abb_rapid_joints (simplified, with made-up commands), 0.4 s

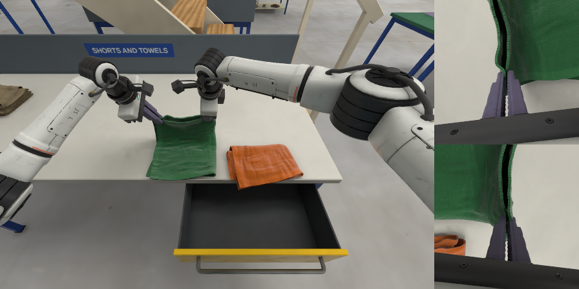R joints 87 1 -95 57 -108 67 -30, 647 36 933, 41 9 -91, 91 0 41, 5. L joints 53 32 -39 81 -128 83 -64, 639 215 927, 40 -21 -89, -91 1 -41, 5. Torso joints 390. Base. Head 0 49. Camera 148 0 1356, 65 0 -76, 0 -100 0
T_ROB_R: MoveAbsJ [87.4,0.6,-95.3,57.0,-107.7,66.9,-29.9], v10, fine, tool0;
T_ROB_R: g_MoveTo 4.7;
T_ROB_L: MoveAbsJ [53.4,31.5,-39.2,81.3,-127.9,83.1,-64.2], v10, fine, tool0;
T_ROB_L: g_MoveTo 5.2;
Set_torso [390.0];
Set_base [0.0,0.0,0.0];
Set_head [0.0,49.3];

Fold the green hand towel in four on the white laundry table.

T_ROB_R: MoveAbsJ [87.2,1.1,-95.7,58.0,-108.3,66.6,-29.0], v10, fine, tool0;
T_ROB_R: g_MoveTo 0.2;
T_ROB_L: MoveAbsJ [52.8,31.9,-39.1,82.0,-128.1,82.8,-63.9], v10, fine, tool0;
T_ROB_L: g_MoveTo 0.0;
Set_base [0.1,0.0,0.0];
